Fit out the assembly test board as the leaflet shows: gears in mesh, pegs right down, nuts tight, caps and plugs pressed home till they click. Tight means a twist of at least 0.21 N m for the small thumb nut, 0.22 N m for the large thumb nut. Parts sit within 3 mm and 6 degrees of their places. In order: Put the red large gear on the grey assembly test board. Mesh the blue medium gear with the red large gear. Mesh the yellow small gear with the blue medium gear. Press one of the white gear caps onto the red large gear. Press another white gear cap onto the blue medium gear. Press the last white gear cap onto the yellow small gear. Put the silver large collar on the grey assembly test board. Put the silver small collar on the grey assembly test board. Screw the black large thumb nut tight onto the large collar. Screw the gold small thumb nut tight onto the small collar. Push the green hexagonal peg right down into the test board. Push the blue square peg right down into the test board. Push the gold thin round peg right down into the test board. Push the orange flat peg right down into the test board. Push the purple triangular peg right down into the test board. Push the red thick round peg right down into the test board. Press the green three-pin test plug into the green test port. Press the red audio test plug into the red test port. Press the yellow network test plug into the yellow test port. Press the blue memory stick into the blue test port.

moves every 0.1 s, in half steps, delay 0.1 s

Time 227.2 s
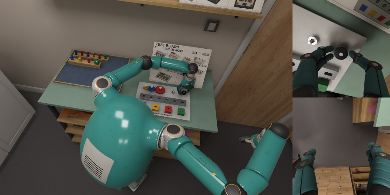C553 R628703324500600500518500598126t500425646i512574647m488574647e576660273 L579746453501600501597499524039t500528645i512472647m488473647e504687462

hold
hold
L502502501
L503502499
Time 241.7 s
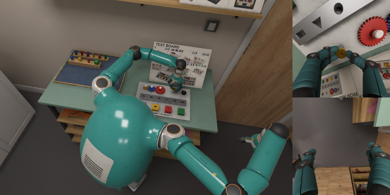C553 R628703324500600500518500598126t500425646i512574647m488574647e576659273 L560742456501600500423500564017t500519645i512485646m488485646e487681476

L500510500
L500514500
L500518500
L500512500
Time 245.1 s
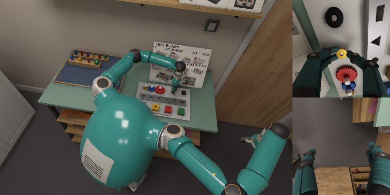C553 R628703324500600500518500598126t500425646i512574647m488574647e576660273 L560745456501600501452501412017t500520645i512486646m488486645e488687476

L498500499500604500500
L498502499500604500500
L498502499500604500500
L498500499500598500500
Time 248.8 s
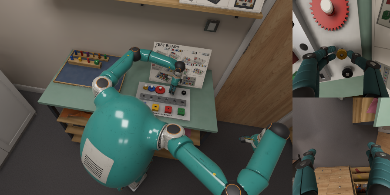C553 R628703324500600500518500598126t500425646i512574647m488574647e576659273 L559745456501600501535499594027t500523645i512479646m488478646e487683477

L501500498500392500500
L501500498500392500500
L502500501500398500500t500501500
L501500503500418500500t500502501
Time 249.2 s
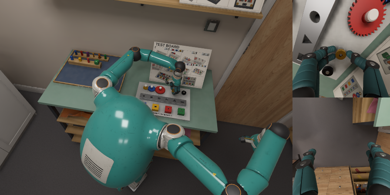C553 R628703324500600500518500598126t500425646i512574647m488574647e576659273 L559745456500600501455499589025t500521645i512479646m488478646e487683476

L500500500500440500500
L500500500500464500500
L500500500500482500500t500501500
L500500500500492500500
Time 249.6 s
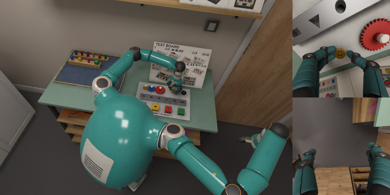C553 R628703324500600500518500598126t500425646i512574647m488574647e576659273 L559745456500600501419500558028t500523645i512479646m488478646e487683476

hold
hold
Lt500495500i500503501m500504500
hold
Lt500495500i500504500m500499500
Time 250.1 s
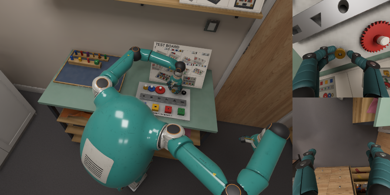C553 R628703324500600500518500598126t500425646i512574647m488574647e576659273 L559745456500600501417500555027t500523645i512479646m488478646e487683476

Lt500495500i500505500
Lt500501500i500502500
Lt500491497i500507498m500508498
Lt500482491i500514494m500516495
Lt500480491i500515494m500516495
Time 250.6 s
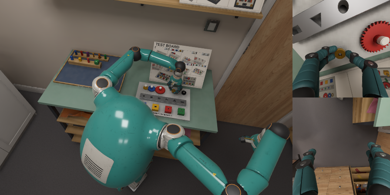C553 R628703324500600500518500598126t500425646i512574647m488574647e576659273 L559745456500600501417500555021t500518645i512482647m488478646e487683476

L502500501500512500500t500483493i500513495m500514496
L502498501500534500500
L501498503500562500500t500483493
L501500503500586500500
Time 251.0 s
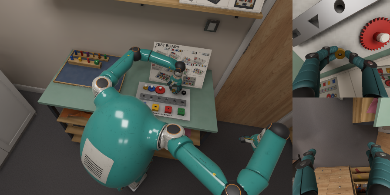C553 R628703324500600500518500598126t500425646i512574647m488574647e576659273 L559745456500600501424499565018t500517645i512484646m488480646e487683476

L502500501500600500500m500514495
L502500501500606500500
L503500499500608500500t500482492i500513495m500515495
L503500499500606500500t500479490i500515494m500517494
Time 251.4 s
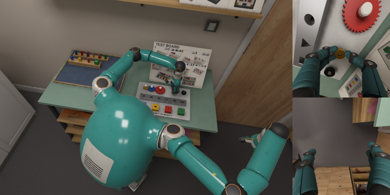C553 R628703324500600500518500598126t500425646i512574647m488574647e576659273 L559745456500600501486499599017t500517645i512484646m488480646e487684476

L501500498500606500500t500477489i500517493m500519493
L501500498500608500500t500476488i500518493m500520493
L502500496500606500500
L500498496500606500500i500517493
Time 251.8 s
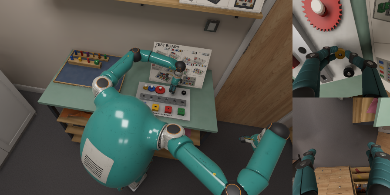C553 R628703324500600500518500598126t500425646i512574647m488574647e576659273 L560745457501600501562499578017t500517645i512485646m488481646e487685476

L500498496500608500500
L500500496500608500500e504492497
L498500495500606500500
L497498496502606501500
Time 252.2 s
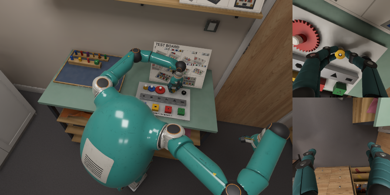C553 R628703324500600500518500598126t500425646i512574647m488574647e576659273 L560745456501600501600499509017t500517645i512485646m488481646e488685476

L496500495502606501500
L496500495500608500500
L495500497499606502500
L495500497499606502500
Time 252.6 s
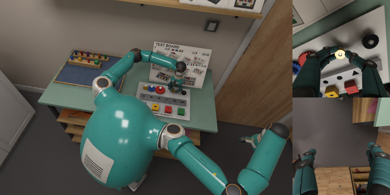C553 R628703324500600500518500598126t500425646i512574647m488574647e576659273 L561745456501600501575500433017t500517645i512485646m488481646e488685476

L494500499500606500500
L494500499500606500500
L493500501500606500500
L493500501500606500500
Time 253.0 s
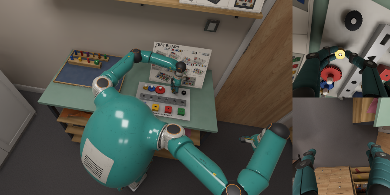C553 R628703324500600500518500598126t500425646i512574647m488574647e576659273 L560745455501600501503501400017t500517645i512485646m488481646e488686476

L494500503502606501500
L494500503502608501500
L494500503500606500500
L495500504500606500500
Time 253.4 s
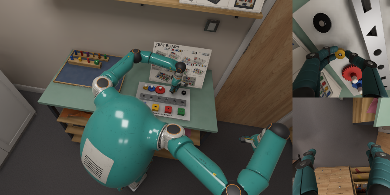C553 R628703324500600500518500598126t500425646i512574647m488574647e576659273 L560745455501600501430501429017t500516645i512485646m488481646e488687476

L497500505500604500500
L497500505502606501500
L497500505502582501500
L498500504500540500500
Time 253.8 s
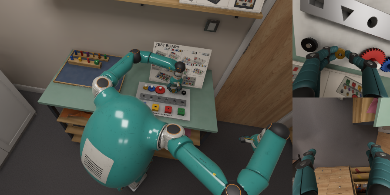C553 R628703324500600500518500598126t500425646i512574647m488574647e576659273 L559745455501600501400501502017t500516645i512485646m488481646e487687476

Li500516493m500520492
hold
hold
Lt500487495i500509497m500511496
L501498503501496503500t500501500i500501500m500501500
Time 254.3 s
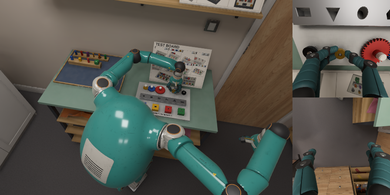C553 R628703324500600500518500598126t500425646i512574647m488574647e576659273 L559745455501600501402501519017t500516645i512484646m488481646e487688477

L501498503499492502500t500502500i500499500m500499500
L501500503500486500500t500502500i500498500m500498500
L501500503500468500500t500503500i500497500m500496500
L502500501500448500500i500497500
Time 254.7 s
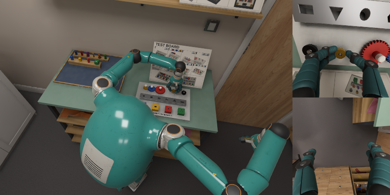C553 R628703324500600500518500598126t500425646i512574647m488574647e576659273 L559745456500600500400500506024t500520645i512481647m488478647e487687476

L504500497500424500500i500498499m500499500
L504500497500404500500e506492497
L503500499499394502500t500501500i500498500
L503500499500392500500t500502500
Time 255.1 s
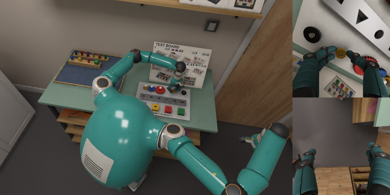C553 R628703324500600500518500598126t500425646i512574647m488574647e576659273 L560745456500600500419500442027t500522645i512479646m488477647e488686476

L503502499500392500500
L504500500500392500500
L504500500499390502500
L502500501499392502500i500499500
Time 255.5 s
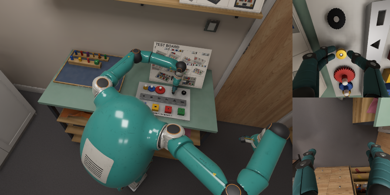C553 R628703324500600500518500598126t500425646i512574647m488574647e576659273 L561745456500600500478500403029t500524645i512478646m488477647e488686476

L501500503502392501500
L502500505502392501500
L501500503500392500500
L501500503500390500500
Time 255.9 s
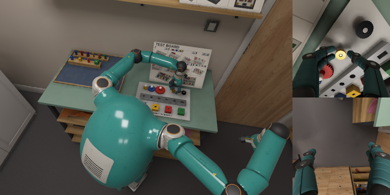C553 R628703324500600500518500598126t500425646i512574647m488574647e576659273 L561745456500600500556500417030t500524645i512477646m488477647e489686475

L500500504500392500500t500501500e499494502
L498500504500394500500
L496500503502392501500
L499498502502392501500
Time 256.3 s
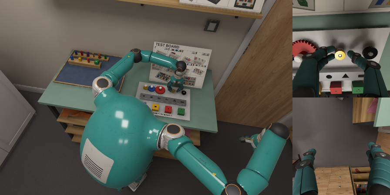C553 R628703324500600500518500598126t500425646i512574647m488574647e576660273 L561745457500600500599500485030t500524645i512477646m488477647e488686476

L499500502500392500500
L497500501499392502500
L496502500499392502500
L496500500500394500500
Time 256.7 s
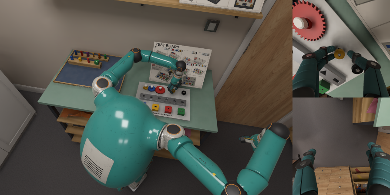C553 R628703324500600500518500598126t500425646i512574647m488574647e576660273 L560745457500600500578500563031t500525645i512477646m488476647e488685476

L496500500500394500500e497488501
L498500499500392500500
L499500497500392500500
L496502498499390502500
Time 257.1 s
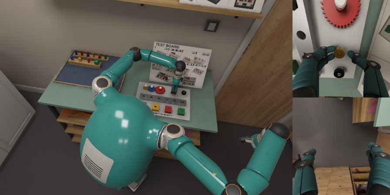C553 R628703324500600500518500598126t500425646i512574647m488574647e576659273 L560745457501600500507500600031t500525645i512477646m488477647e487683476

L498500499499392502500
L499500497502398501500
L500500496502416501500
L499498497500440500500
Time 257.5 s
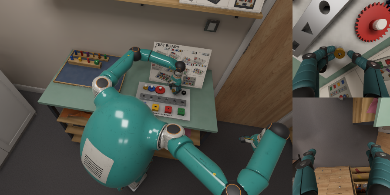C553 R628703324500600500518500598126t500425646i512574647m488574647e576659273 L559746456500600501434499575031t500525645i512477646m488477647e487683476

L500498500500464500500
L500500500500480500500
hold
hold
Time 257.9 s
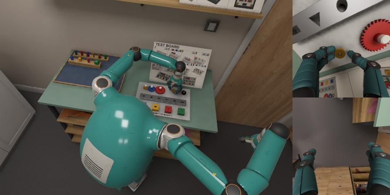C553 R628703324500600500518500598126t500425646i512574647m488574647e576659273 L559745456500600501418500557031t500525645i512477646m488477647e487682476

hold
Lt500495500i500504500m500505500
hold
Lt500495500i500504500m500505500
Lt500495500i500504500m500501500
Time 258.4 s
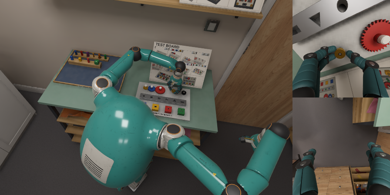C553 R628703324500600500518500598126t500425646i512574647m488574647e576659273 L559745456500600501418500557024t500520645i512480646m488479647e487682476

Lt500495500i500504500
Lt500496498i500503499m500505498
Lt500488495i500510497m500513496
Lt500482492i500515494m500517494
L500500500500512500500
L500500500500534500500
